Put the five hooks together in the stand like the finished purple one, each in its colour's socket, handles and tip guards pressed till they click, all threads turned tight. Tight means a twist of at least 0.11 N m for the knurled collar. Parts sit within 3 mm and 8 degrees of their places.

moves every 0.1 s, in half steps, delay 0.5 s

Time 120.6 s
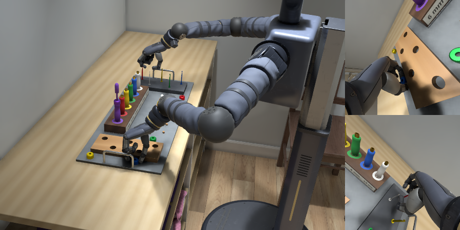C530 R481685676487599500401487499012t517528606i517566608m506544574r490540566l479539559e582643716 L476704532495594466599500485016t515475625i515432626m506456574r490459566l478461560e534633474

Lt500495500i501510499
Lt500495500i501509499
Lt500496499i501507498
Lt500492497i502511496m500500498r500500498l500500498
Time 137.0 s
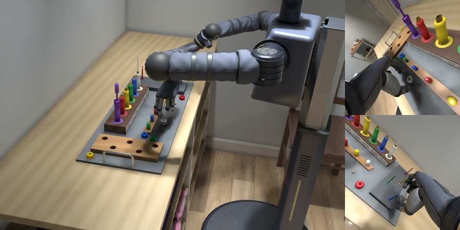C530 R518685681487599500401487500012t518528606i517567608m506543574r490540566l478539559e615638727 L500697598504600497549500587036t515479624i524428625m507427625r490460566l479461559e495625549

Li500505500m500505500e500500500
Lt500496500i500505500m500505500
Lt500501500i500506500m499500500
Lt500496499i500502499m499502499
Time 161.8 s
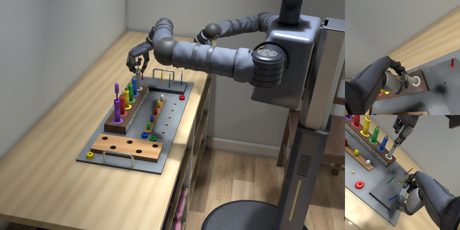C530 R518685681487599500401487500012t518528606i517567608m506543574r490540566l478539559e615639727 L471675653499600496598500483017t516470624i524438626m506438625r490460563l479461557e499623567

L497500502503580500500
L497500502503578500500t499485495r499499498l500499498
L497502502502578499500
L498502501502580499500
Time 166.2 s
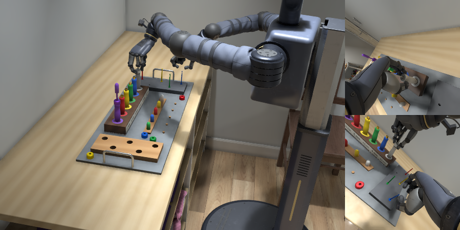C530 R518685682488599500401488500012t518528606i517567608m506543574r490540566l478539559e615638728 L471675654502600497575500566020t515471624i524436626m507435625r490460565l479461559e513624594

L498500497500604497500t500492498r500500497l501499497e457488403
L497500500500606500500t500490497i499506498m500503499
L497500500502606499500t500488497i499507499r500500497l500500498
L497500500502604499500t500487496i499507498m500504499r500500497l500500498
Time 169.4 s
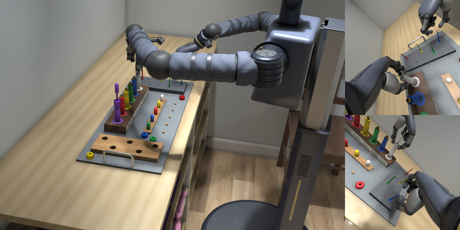C530 R518685681488599500401488500012t518528606i517567608m506543574r490540566l478539559e615638728 L471675654496600499515499401023t515472624i524434626m506433625r490457556l478459551e496624553

L499500506498392501500
L498500504498392501500t500501500r500501502l500501501e532496595
L496500501498394501500m500500501r500501503l500500501
L497498500499396498500r500501504l501503503
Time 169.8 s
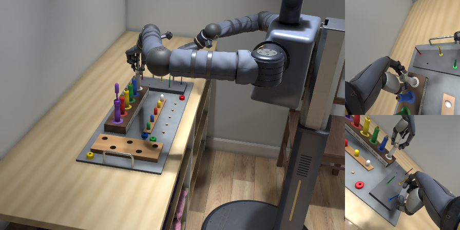C530 R518685681488599500401488500012t518528606i517567608m506543574r490540566l478539559e615638728 L471676654498600498570500429023t515472624i524434626m506433624r490457556l478459551e496623559

L500500497499402498500l501503503
L502502496497412500500l501502503
L504500495498444501500m500499500r500500502
Lr500500502l501500502
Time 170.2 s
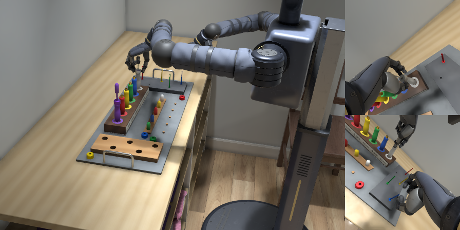C530 R518685681488599500401488500012t518528606i517567608m506543574r490540566l478539559e615638728 L471675655500600497600500501024t514472624i524433626m506434624r490458558l478459552e503623578

L500500497500498500500r500500502
Lr500500502l500500502
Lt501496500i499505500m500503500r500501503l500499503
L500500500500502500500t501495500i499507500m500505500l500499502
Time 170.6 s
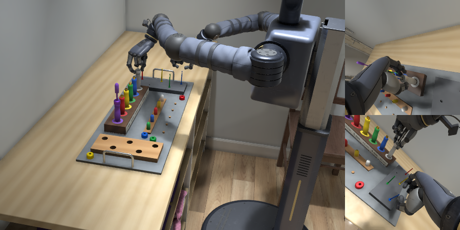C530 R518685682488599500401488500012t518528606i517567608m506543574r490540566l478539559e615638728 L471675654502600497577500564025t514473624i524433626m506434625r490459561l479462556e514625595

L502500499500504500500m500505500
L502500496500504500500t500497499i500503499m500502499
L502500499500506500500t501486495i499507497m500506497r500499498l500500498e494490495
L502500499499506498500t502475490i498512495m499510495r500500497e496492491
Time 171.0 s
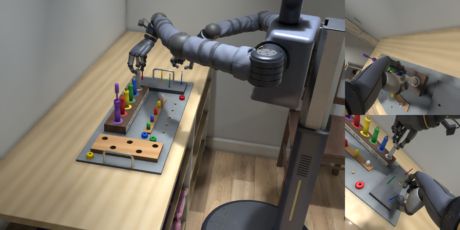C530 R518685681488599500401488500012t518528606i517567608m506543574r490540566l478539559e615638728 L471675654502600498574500567025t514473624i524433626m506433625r490459564l479462558e514625596

L502498496500512500500t503471489i498514495m499512495r500500497l501500497
L499498496500542500500t502473489i498515495m499513495r500500497
L499498496502578499500r500500497l501499497
Re500502500 L498500494502598499500r500500497e443488400
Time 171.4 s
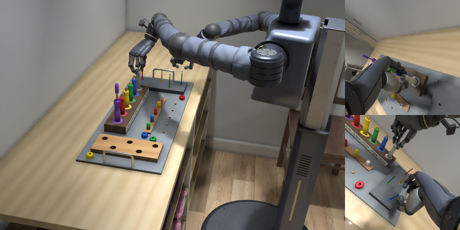C530 R518685681488599500401488500012t518528606i517567608m506543574r490540566l478539559e615638728 L471675654502600497576500565018t515470624i524438626m506436625r490460566l479461559e513624594

L498500494500610500500r500500497l500500498
L499500498500616500500i497514495r500499497l500500498
L497500500502618499500t501475490l500500498e470502403
L496500501502610499500
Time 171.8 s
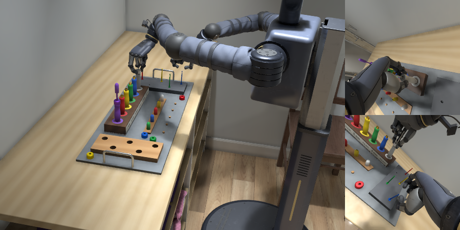C530 R518685682487599500401487500012t518528606i517567608m506543574r490540566l478539559e615638728 L471676654502600496589500545015t516468624i524438625m505437625r490460562l479461556e506624584

Re501498502 L496502501502596499500t501477491i498513495m500511495r499499498l500499498e488500442
L496500501502586499500
L496500501502582499500t500478492i498512496r500499499
L497500502502580499500r500498499l500499499
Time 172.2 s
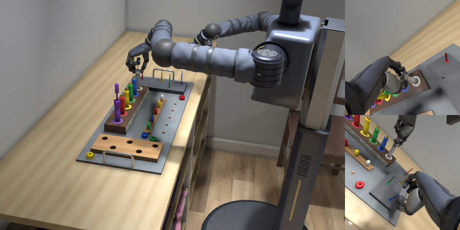C530 R518685681487599500401487500012t518528606i517567608m506543574r490540566l478539559e615638728 L471676653499600496593500464015t516467624i524438625m505437625r490460559l479460553e497623562

L495500503503578500500t500477491
L497502502503580500500
L501502502500582500500
L503500500500580500500t500476490i498513495
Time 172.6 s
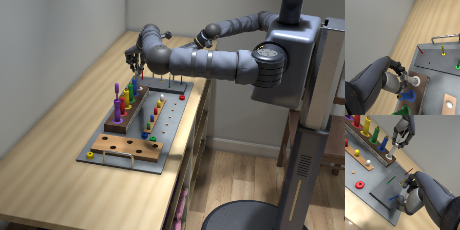C530 R518685681488599500401488500012t518528606i517567608m506543574r490540566l478539559e615638728 L470676653497600497547499412015t516468624i524439625m505437625r490459556l478459551e496625553

L504500502502552499500
L502500503502520499500
Lt502474490m500512495
Lt502473489i498513495m500512494
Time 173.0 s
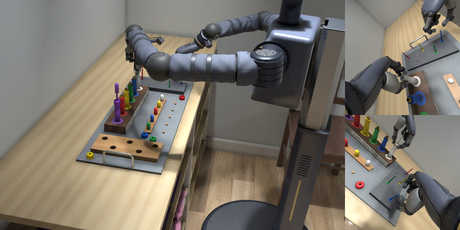C530 R518685681487599500401487500012t518528606i517567608m506543574r490540566l478539559e615638728 L470676653496600500488500401015t515468624i524438625m505437625r490457556l478458550e497631559

Lt502478492i498510496m500510495
L503500500499492498500t501491498i499504499m500504499
L504498499500480500500t500501500i500499500m500499500e493494476
L504498499500458500500t500502500i500498500m500498500
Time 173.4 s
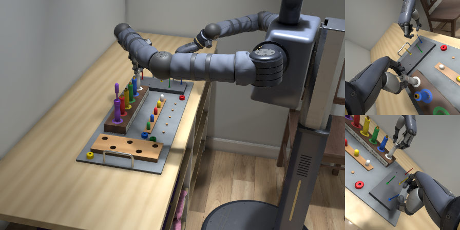C530 R518685681488599500401488500012t518528606i517567608m506543574r490540566l478539559e615638728 L470676654496600502458500409015t514468624i524439625m505437625r490457556l478458550e499632565

L503500498500434500500t501503500i500497500m500497500
L503500500500422500500i500497500e489470454
L503500500500422500500
L501498502500424500500e497488490
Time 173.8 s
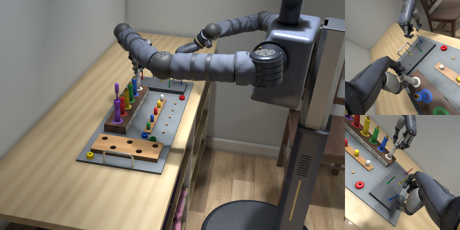C530 R518685681488599500401488500012t518528606i517567608m506543574r490540566l478539559e615638728 L471676654497600501462500407016t514469624i524439625m505436625r490457556l478458550e498631562

L501500504502422499500i500499500r500501501l500500501e501506504
L500500503502416499500
L500500503500412500500r500500501
L498498504500404500500
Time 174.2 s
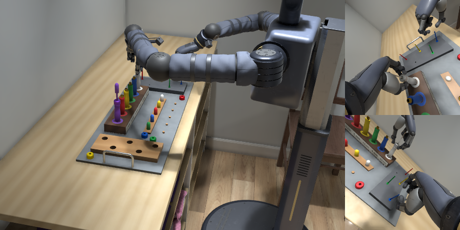C530 R518685681488599500401488500012t518528606i517567608m506543574r490540566l478539559e615638728 L471676654496600499510500401023t514472624i524436625m505433625r490457556l478458550e496626553

L498500504499394498500
L497500502497388500500r500500501l500501501
L496500498498388501500t500501500i500499500r500501502e536498602
L499500496498422501500l500500501
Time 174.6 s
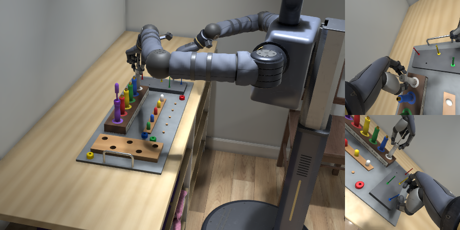C530 R518685681488599500401488500012t518528606i517567608m506543574r490540566l478539559e615638728 L471676654497600498565500424024t514472624i524434625m505432625r490458557l478458551e496625557

L502500496498466501500r500500502l500500503
Lt501500500m501500500r500500502
Ll501502505
Lm501502500r500502506l501502505
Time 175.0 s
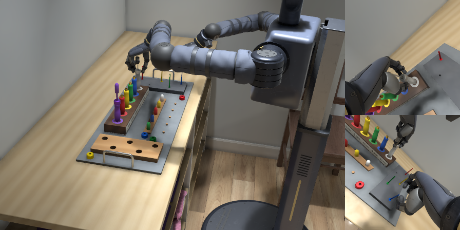C530 R518685681488599500401488500012t518528606i517567608m506543574r490540566l478539559e615638728 L471676655500600497600500494024t514472624i524434625m505433625r490457557l478459552e502625576

L501500502499502498500t500496500i500504500m500505500l501501504
L502500499499504498500m500505500
L500500497500504500500i500504500m500502500
L500500497500504500500t501500500i499500500m500501499
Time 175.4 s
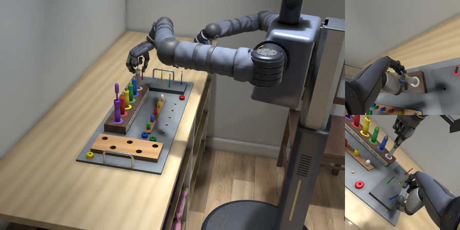C530 R518685681488599500401488500012t518528606i517567608m506543574r490540566l478539559e615638728 L471676654500600497598500519025t515473624i524433625m506433625r490458560l478460556e504625579

L500500497500506500500t501488497i499505499m500506498r500500499l500500499
L500500497502510499500t502477492i498510496m499511495r500500497l501500497
L499500498502542499500t502472489i498514495m499514494
L498502501500584500500r500500497l501499497e471496422
